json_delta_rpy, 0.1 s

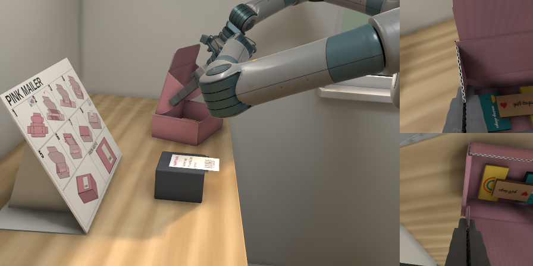R 739 -202 157, 50 0 -87, 1 100 0, 2. L 732 11 128, 71 2 -70, 4 -100 1, 2. Base. Camera 153 1226 475, 35 -88 -31, -92 -39 8

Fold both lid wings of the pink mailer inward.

{"right": {"position": {"x": -4.7, "y": -0.4, "z": -4.5}, "rotation": {"roll": 0.0, "pitch": -3.9, "yaw": 0.2}, "grip": 0.00}, "left": {"position": {"x": -3.1, "y": -0.1, "z": -4.7}, "rotation": {"roll": 0.0, "pitch": -3.7, "yaw": -0.3}, "grip": 0.00}}
